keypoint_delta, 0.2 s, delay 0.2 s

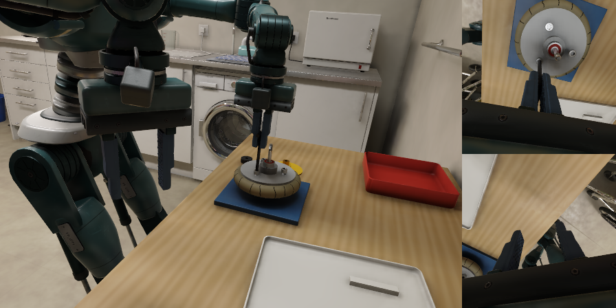R -97 189 349, 0 100 0, -87 -1 -49, 49. L 74 228 625, -1 100 -1, 95 1 -31, 5. Base. Camera 371, 2 38 92, 100 -6 0

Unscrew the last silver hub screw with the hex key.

R500500500 L502500501494500519509500480 B500500500
